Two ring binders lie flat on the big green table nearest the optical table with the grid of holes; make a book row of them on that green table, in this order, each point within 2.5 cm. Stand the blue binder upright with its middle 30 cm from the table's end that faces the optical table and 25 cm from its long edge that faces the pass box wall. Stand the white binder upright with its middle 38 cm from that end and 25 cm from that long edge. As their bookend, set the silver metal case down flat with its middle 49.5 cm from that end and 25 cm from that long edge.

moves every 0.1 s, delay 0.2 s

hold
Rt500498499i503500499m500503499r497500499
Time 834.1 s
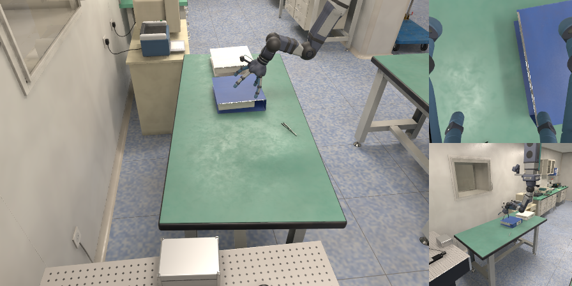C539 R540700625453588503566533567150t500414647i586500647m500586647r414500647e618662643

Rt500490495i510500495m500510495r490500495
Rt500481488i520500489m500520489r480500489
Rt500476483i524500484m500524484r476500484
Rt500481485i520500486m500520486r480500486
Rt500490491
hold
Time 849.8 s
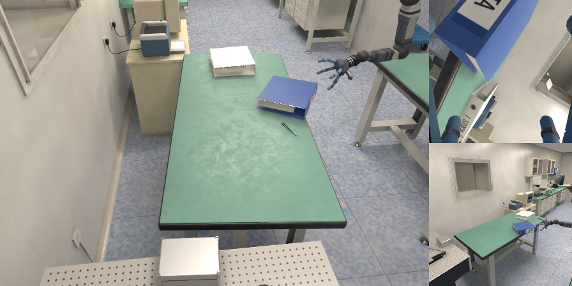C539 R665724694410537476457414528150t500409644i590500644m500590644r410500644e786699726

R496527500484505501500t500509503i485500505m500485505r514500505
R499527500484505501500t500522506i464500508m500464508r535500508
R499525500484504502500t500501501i498500501m500498501r502500501
R490521498486503505500t500493499i512500497m500512497r489500497
R479518495489502508500t500488497
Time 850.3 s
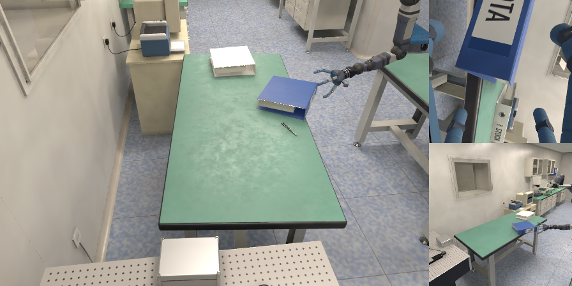C539 R662739694407527475463426557132t500422648i571500650m500571650r428500650e783700725

R468513491493501510500t500495498i510500496m500510496
R464508490496500511500
R467504492498500509500
R473503494499500505500
R481502495499500502500
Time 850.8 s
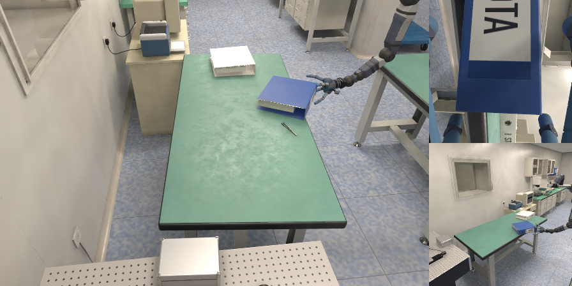C539 R648745690404507474476432569150t500411645i589500645m500589645r411500645e764702721

R486500496
R493500498
hold
hold
hold
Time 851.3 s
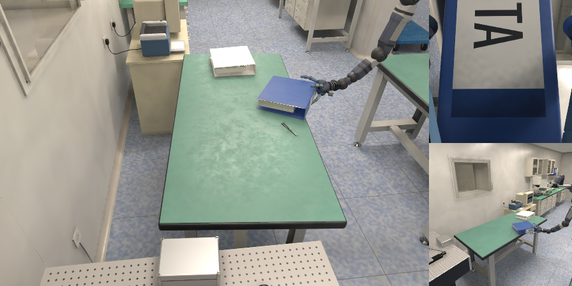C539 R640746688403503474479432570150t500410645i589500645m500589645r411500645e750700717

Rt500506502i499500501m500499501r503500502
Rt500509502i496500502m500496502r507500502
Rt500512501i492500502m500492502r510500501
Rt500509500i490500501m500490501r512500500
Rt500506500i489500501m500489501r511500500
Rt500506500i490500500m500490500r510500500
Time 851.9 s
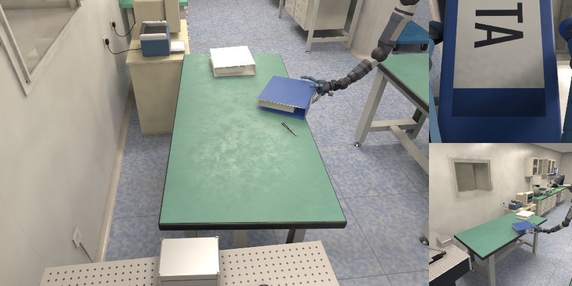C539 R640746688403504474479432570146t500421647i584500647m500584647r419500647e750700717

Rt500506500i489500500m500489500r510500500
Rt500505500i489500500m500489500r511500500
Rt500505500i489500500m500489500r511500500
Rt500506500i489500500m500489500r511500500
Rt500507500i489500500m500489500r511500500
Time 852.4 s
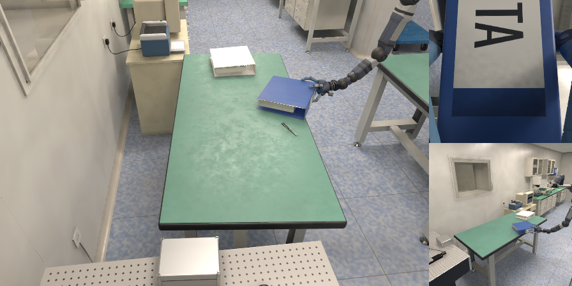C539 R640746688403504474479432570121t500430647i567500647m500567647r435500647e750700717

Rt500508500i501500500m500502500r499500500
Rt500502501i492499500m499492500r508501500
Rt500515500i473499497m499472497r527501496
Rt500527498i454498490m499453490r544501489
Rt500533496i451498487m498450487r548502486
R500500500t500532495i454494487m493455488r544506486
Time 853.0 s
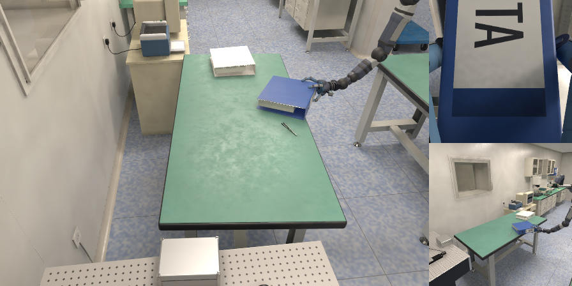C539 R640746688403504474479432570109t500436647i560502647m502561647r442499647e750700717

R497496499502500499500i456490487m489458488r541509487
R494489498504500498500i458487488m487459488r541510487
R489478497507499496500i458484488r542512487
R484470496510499494500i459482488r542514487
R482462496513499493500i459481488m488459489r542516487
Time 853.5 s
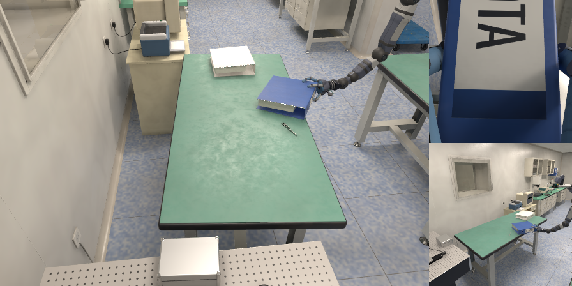C539 R639744688403505475478429567098t500440646i554508646m505554646r448493646e751700717

R481459495515498493500i459479488m487459489
R480458496516498493500i459478487m486459488r542518486
R478459496516497493500t500529496i459477487r542519486
R479461495516497493500i459476487m485459488
R479463495516497493500i459475487m484460488r543521485
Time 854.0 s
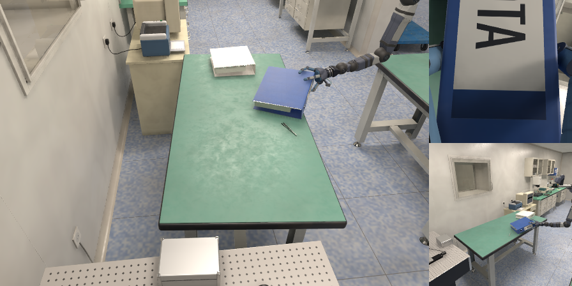C539 R631726685406523475468418547098t500440646i554507646m505554646r448493646e754701718

R480466495516496494500i459474487m483460488r543522485
R479468496517495494500i459472486r543523485
R480470497517495495500
R480471497516495495500i459470486m482460488r543525484
R480473497516495495500
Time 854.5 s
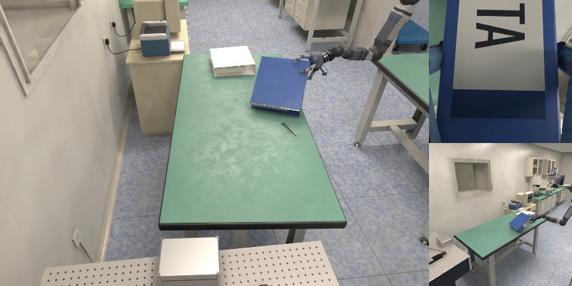C539 R621708683412540476455412517098t500440646i554507646m505554646r448493646e739697714

R480475496516494496500m480460488r543526484
R482477496516493497500
R483477497515492497500i460470486m479460487r543528483
R482478497515492498500
R482478497515492499500m478459487r543529483
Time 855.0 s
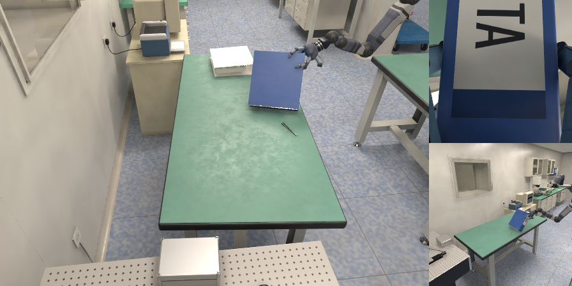C539 R611695680418553478450415484098t500440646i554507646m505554646r448494646e722688710

R483479497515491500500
R483479497514490501500t501529496m477459486
R483480497513490502500
R483480496513490504500t501530496m475460485
R484481495513489505500
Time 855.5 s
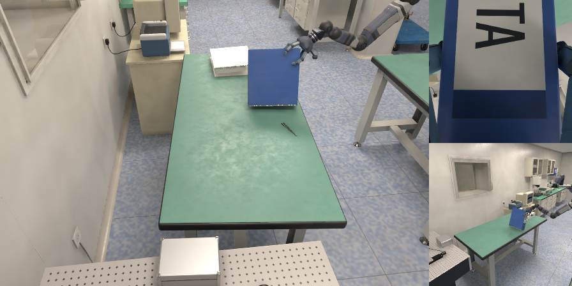C539 R602686678424562480452427452098t500439646i554506646m506553647r448493646e708676706

R484482496512489505500
R486485497510490505500t501530496i461471486m474460485
R488487497508492506500
R491490497506494505500t501530496i461471487m472460485
R494492498504496504500
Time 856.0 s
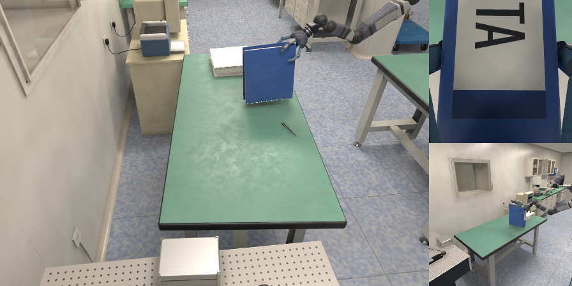C539 R594679676427565481467441427098t500439646i554506646m505553647r448493646e699665704

R497494499
R499496500499499504500
R499497499499500505500
hold
R499496499499500504500
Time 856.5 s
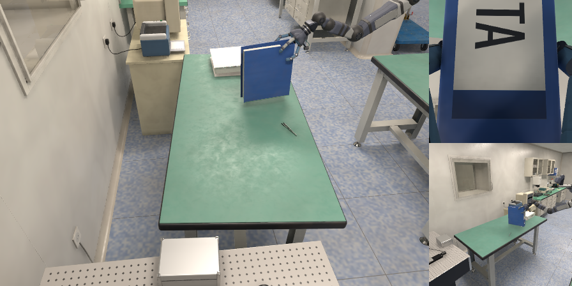C539 R592677675426565480474446420098t500439646i554506646m506553647r448493646e697662704

R499496500499500504500
hold
hold
hold
hold
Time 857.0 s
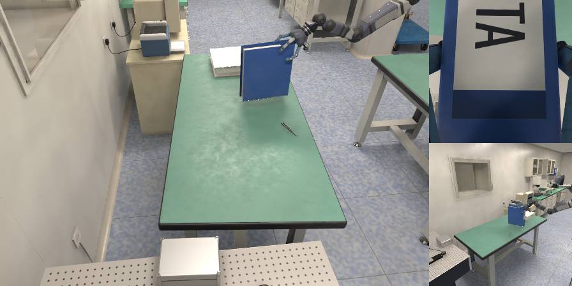C539 R592677676425563480475445420098t500439646i554506646m506553647r448493646e698663703

R498496500499500504500
hold
R498496500
hold
Rt501530496i460471486
hold
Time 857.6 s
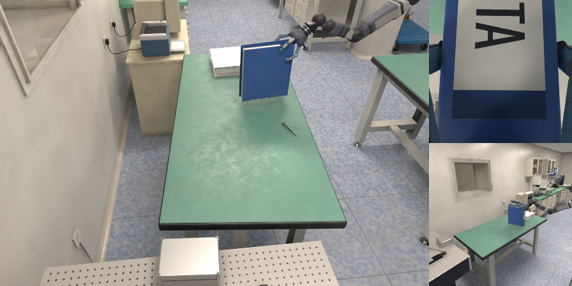C539 R591677676425563480475445420098t500439646i554506646m506553647r448493646e698663703

B501500500
B503503499
B507507498
B511511498
B516515497
B520519496
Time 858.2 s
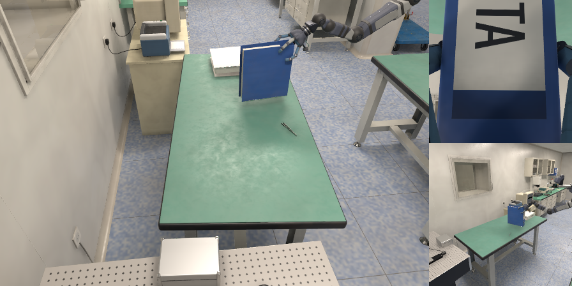C539 R591677674425563481475445420098t500439646i554506646m506553647r448493646e698663702

Rt501530496i459471486 B524523495
Rt501530496 B527526494
Rt501530496 B530530493
Rt501530496 B534533492
Rt501530496 B537536492
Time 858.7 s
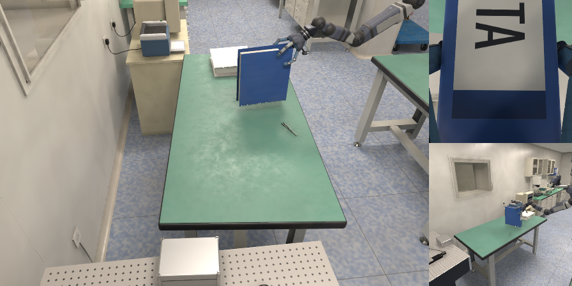C539 R586677660424563482473445421098t500439646i554506646m505553647r448493646e694663688

Rt501530496 B540538491
Rt501530496 B543541490
R499497499499500503500t501530496 B545544490
Rt501530496 B547546490
Rt501530496 B549547489
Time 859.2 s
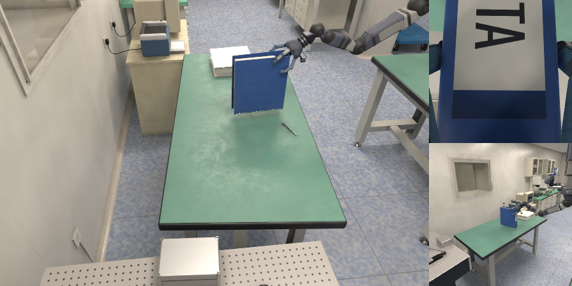C539 R578677637424563485470445422098t500439646i554506646m505553647r448493646e687663662

Rt501530496 B551548489
Rt501530496 B552550489
Rt501530496 B553551488
Rt501530496 B553551488
Rt501530496i458471485 B553551488
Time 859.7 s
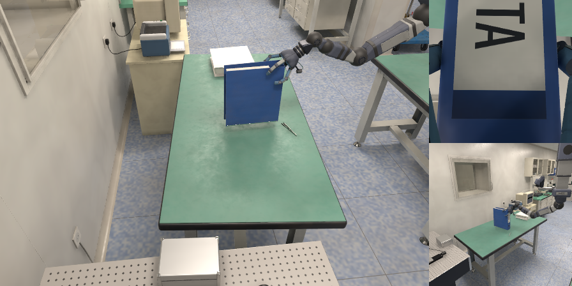C539 R567677607423563488467445423098t500439646i554506646m505553647r448493646e677663629

Rt501530496 B553551489
Rt502530496 B553551489
Rt502530496 B552550488
Rt502530496 B551549488
Rt502530496 B549547489
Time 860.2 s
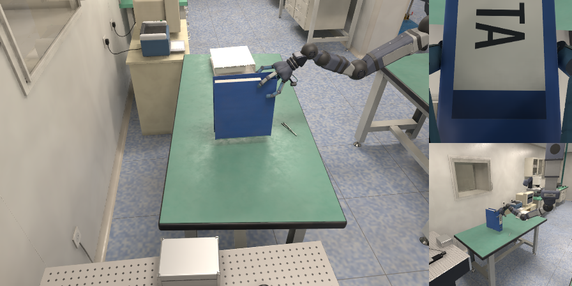C539 R554677577423563491464445425098t500439646i554506646m505553647r448493646e665663593

Rt502530496 B547546490
Rt502530496 B545544490
Rt502530496 B543541491
Rt502530496 B541539491
R499496501t502530496 B538536492
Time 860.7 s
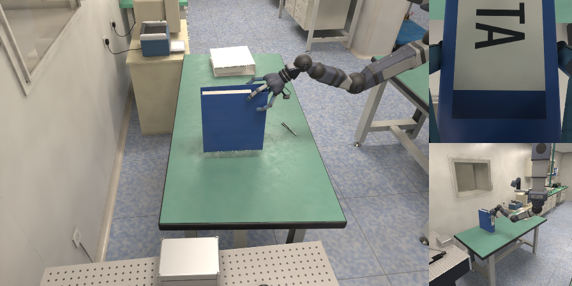C539 R541677550422563494461445426098t500439646i554506646m505553647r448493646e652663562

Rt502530496 B534533492
Rt502530497 B531530493
Rt502530497 B527527494
Rt502530497r542529484 B524523495
Rt502530497 B520519496
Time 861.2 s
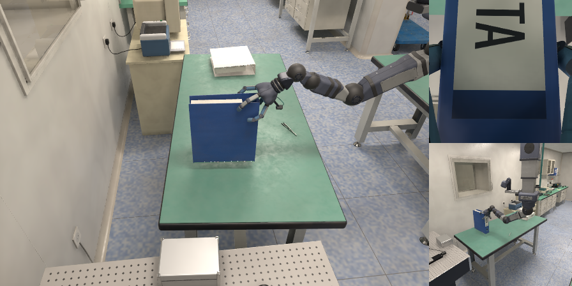C539 R530677532422563496459445428098t500439646i554506646m505553647r448493646e641663539

Rt502530497 B516515496
Rt502530496 B511511497
Rt502530496 B507508498
Rt502530496
Rt502530497
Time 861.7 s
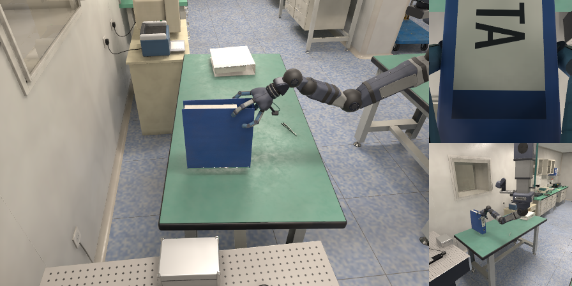C539 R525676523422563497458445428098t500439646i554506646m505553647r448493646e636663527

Rt502530497
Rt502530496
Rt502530496
Rt502530496
Rt502530497
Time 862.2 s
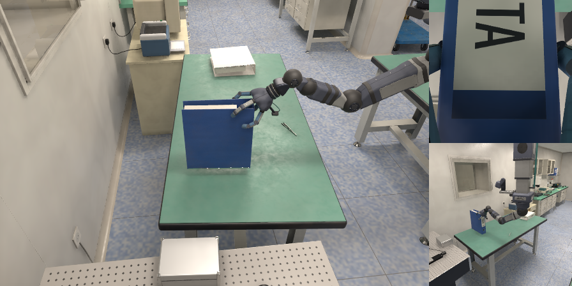C539 R525677522422563498458445428098t500439646i554506646m505553647r448493646e635663526

Rt502530497
Rt502530496
Rt502530496
R500497500t502530496
R500501498t502530497
R501506496t502530497
R503513493501500503500t502530497
R504517491501501503500t502530496
R502516492t502530496
R500513495500500502500t502530496
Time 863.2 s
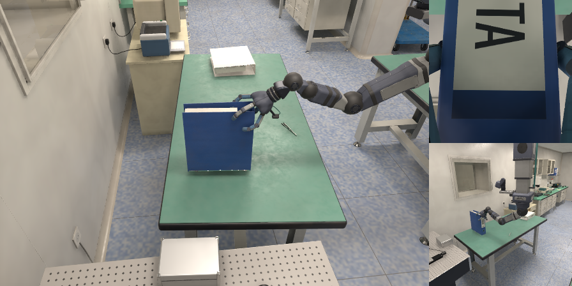C539 R526680521422563498458445428098t500439646i554506646m505553647r448493646e637665524

R499508498500500502500t502530496
R499505499t502530497
Rt502530497
R500501500500500501500t502530497
Rt502530497
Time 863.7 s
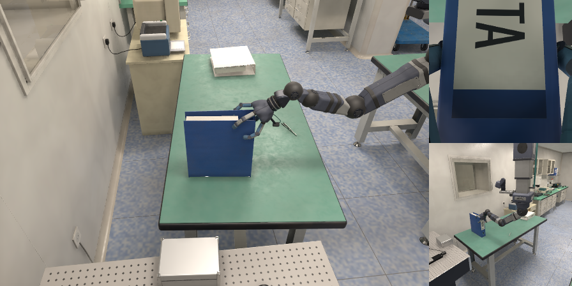C539 R527688518422563499457446428098t500439646i554506646m505553647r448493646e639668522

Rt502530496i458471485
R499503500500500498500t501522498i463477489m478464489r538523488
Rt501510500i481492497m493482497r520508497
R500503500t500499500i500500501m500500501r500500501
Ri501500500m500501500r499500500
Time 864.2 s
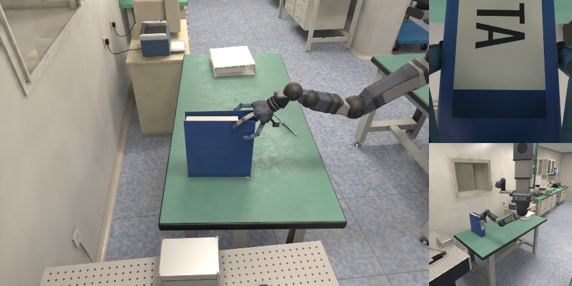C539 R527688518423564499457446428098t500439646i554506646m505553647r447493646e639667522

Rt500499500
Ri500498500m499500500r499501500
Rt500498500i502498500m499501500r498501500
Rt500494500i507496500m497507500r493503500
Rt500491500i513495500m496513500r485504500
Rt500489500i516493500m494516500r484506500
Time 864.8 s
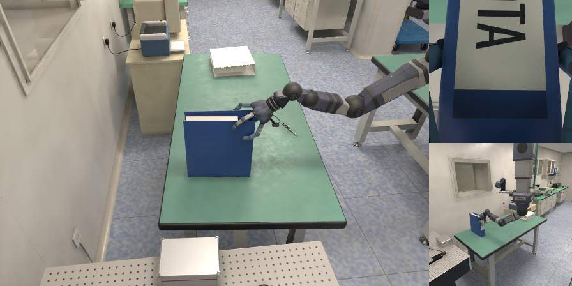C539 R526688518423564499457446428104t500436646i557508646m506556647r445492646e639667522

Ri513496500m496513500r486505500
R502500500t500493501i510498500m498511500r489503500
R508500500500500502500t500490500i509499500m499510499r490502500
R516502500500500505500t500489499i509499500m500510499r491501500
R527503500500500507500t500490498i511499499m500511499r490501499
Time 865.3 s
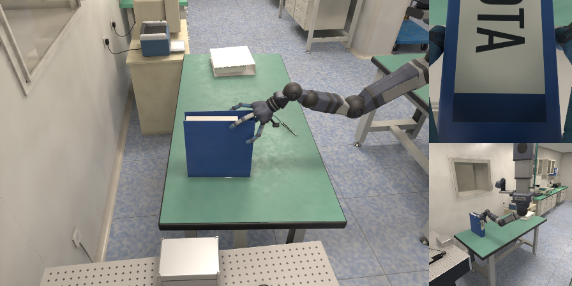C539 R527689518423564499456447428135t500423646i575501647m500574647r426499647e639668522

R534503500500500509500t500491496i511500497m500511497r489500497
R538503500500500510500t500491495i511500495m500511495r489500495
R539503501500500510500t500491493i511500493m500511493r489500493
R540504503500500509500t500490493i512500492m500512492r488500492
R540506506499500507500t500487490i512500491m500512491r487500491
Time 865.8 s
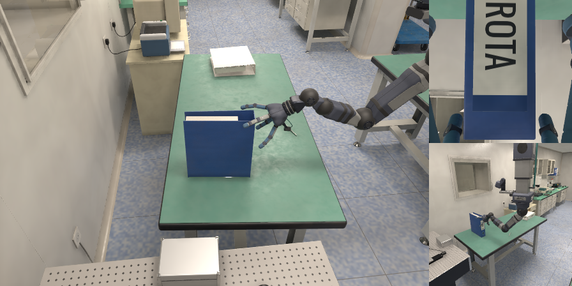C539 R541689518415553499464441428150t500408643i591500644m500590644r410500644e655684522

R541510510499500502500t500486490i513500492m500513492r487500492
R538512514498501499500t500490491i513500491m500513491r487500491
R527511517494504497500t500494495i510500494m500510494r490500494
R514509521490508497500r494500496
R501507522488511497500
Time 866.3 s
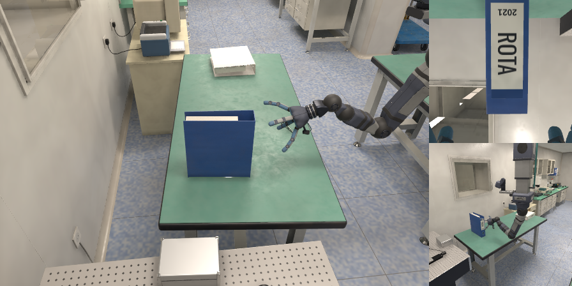C539 R563693523411546498468437429150t500389629i609500632m500609632r391500633e677696526

R496506522487512498500
R493504522487512498500
R494505523487512498500
R494504523487512499500
R495505523487512499500
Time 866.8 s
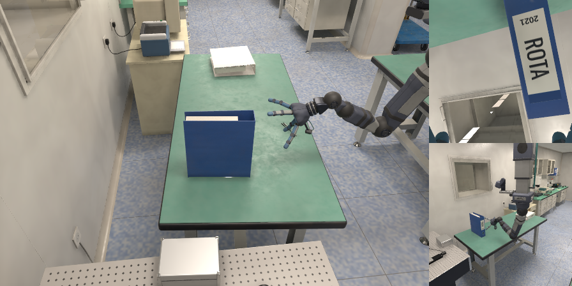C539 R565697535414551504454425452150t500387627i615500629m500615629r386500629e678697529

R495504523487513499500
R496504523487513499500
R497504523488513499500
R497503523488512500500
R498503520489511500500
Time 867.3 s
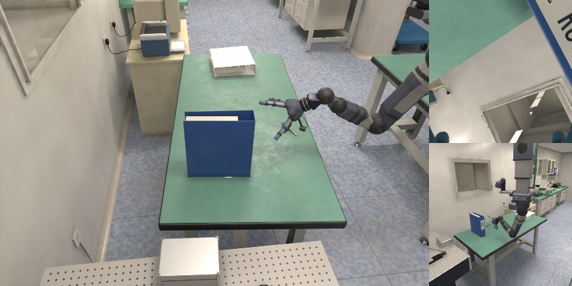C539 R562700547417555511444418484150t500387627i615500629m500615629r386500629e674695532

R499503518491509500500
R499502512494507500500
R499501508496504500500
R500501503498502500500
hold
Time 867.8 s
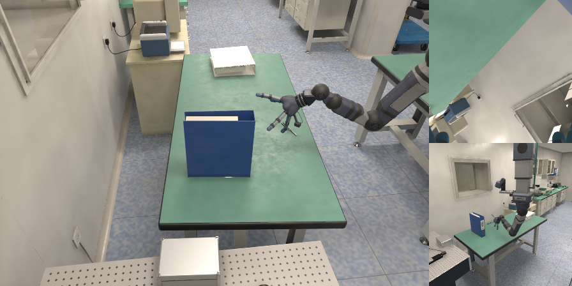C539 R561701557420557516443418510150t500387627i615500629m500615629r386500629e671694535

hold
hold
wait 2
R501500500
R502500500
hold
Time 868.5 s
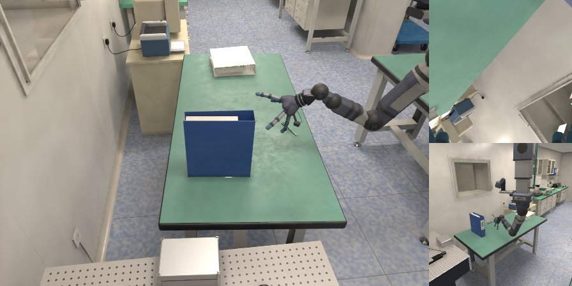C539 R561702558420558517444418512150t500387627i615500629m500615629r386500629e671693535

hold
R500500500
hold
B500499500
B499496501
B497493501
B496489502
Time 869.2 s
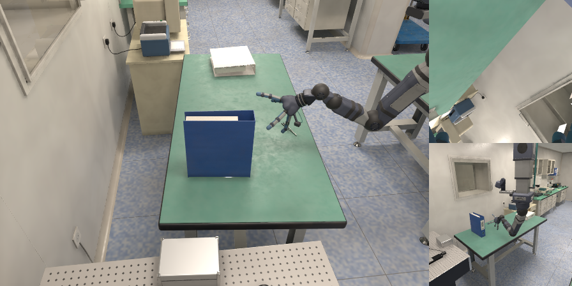C539 R562702558420558517444418512150t500387627i615500629m500615629r386500629e671694535

B495485503
B494480503
B493476503
B491473504
B490470505
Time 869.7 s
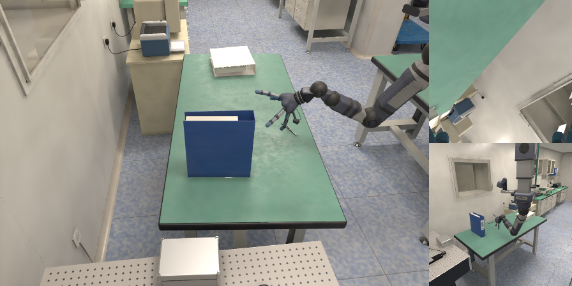C539 R561702564420558516444418512150t500387627i615500629m500615629r386500629e671694542

B489466506
B488462507
B487459507
B486456507
B485453508
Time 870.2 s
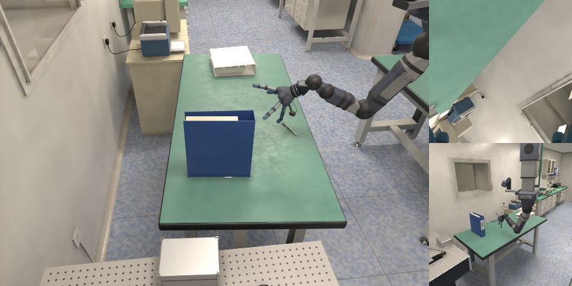C539 R559702579420558515443418511150t500387627i615500629m500615629r386500629e669694560

B484450509
B483447509
B483445509
B482442509
B481440510
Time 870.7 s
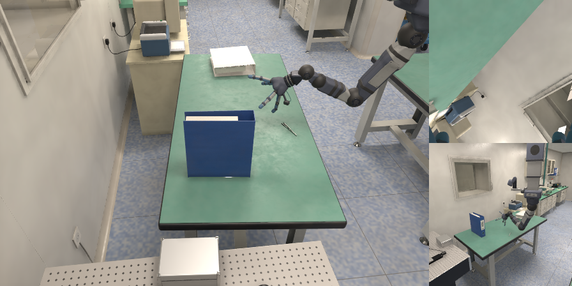C539 R555702602419558512443418509150t500387627i615500629m500615629r386500629e666694586

B480437511
B480435511
B479434511
B478433511
B478431511
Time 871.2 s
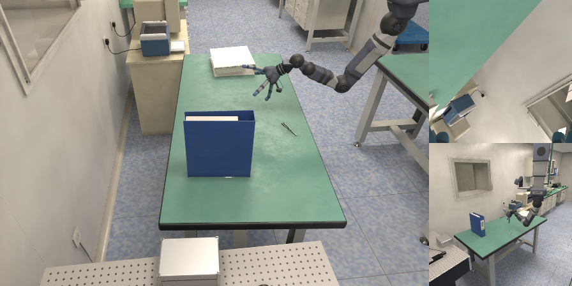C539 R549702631419558509443418507150t500387627i615500629m500615629r386500629e661694619

B478430511
B478429512
B478428512
B478428512
B477428512
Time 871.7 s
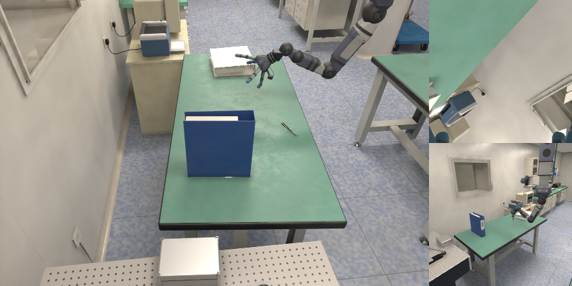C539 R542702663418558505443418504150t500387627i615500629m500615629r386500629e654694656

B477428512
B477428512
B478428512
B478428512
B478429512
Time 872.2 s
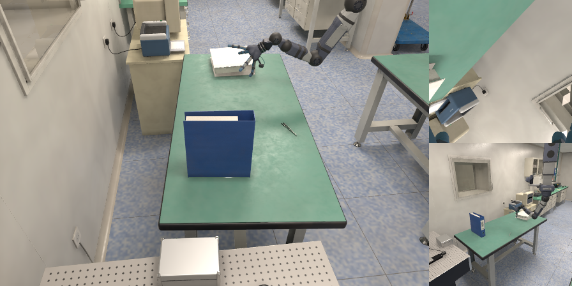C539 R532702697418558502442418502150t500387627i615500629m500615629r386500629e644694695

B478431512
B478432511
B479434511
B480435511
B480437511
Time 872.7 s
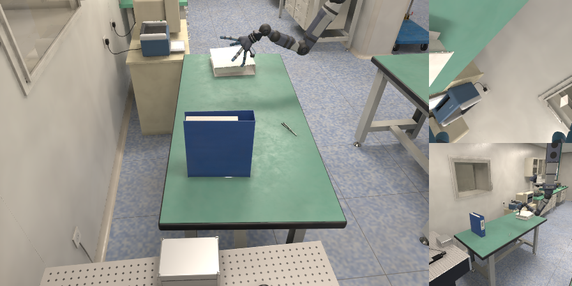C539 R521702729418558498442418499150t500387627i615500629m500615629r386500629e633694732

B480439510
B481441509
B482444509
B483446509
B484449509
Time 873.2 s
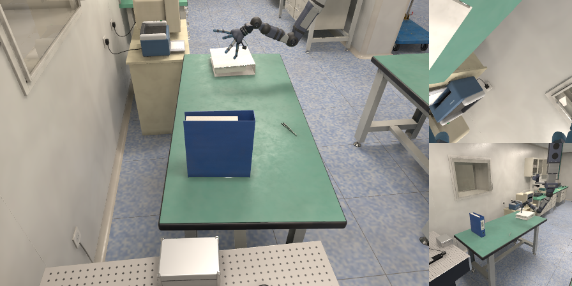C539 R510702757418558495442418497150t500387627i615500629m500615629r386500629e622694764

B485452508
B486455508
B487458507
B488462506
B489465506
